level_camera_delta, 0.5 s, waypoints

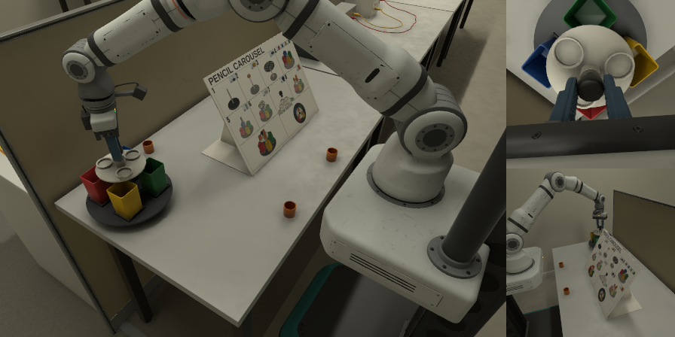R -327 530 671, 1 100 0, 31 0 -95, 29. Base. Camera 703, 0 66 75, 100 1 0

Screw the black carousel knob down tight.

R500500500500501500510 B500500500
